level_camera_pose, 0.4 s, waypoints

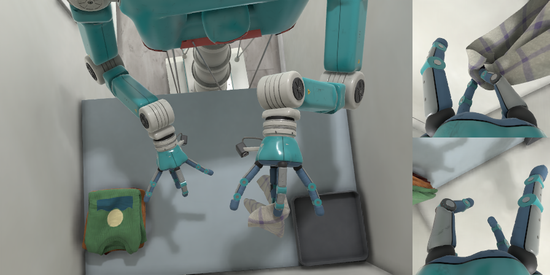R -67 918 -19, 26 45 -85, 37 -87 -34, 40, tips 0 -27 123, 92 0 112, 0 27 123, -96 0 108. L 126 606 -47, -7 0 -100, 1 100 0, 0, tips 0 3 125, 75 0 122, 0 -9 125, -76 0 122. Base. Camera 1932, 0 99 13, 100 0 0
R483729245526545415537413466040t500500500i500500500m500500500r500500500 L531651238493500400501600500000t500500500i500500500m500500500r500500500 B500500500

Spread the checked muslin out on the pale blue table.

R485728246531545416525411462018t500512496i502500498m500482493r503500503 Lt500463465m500544448
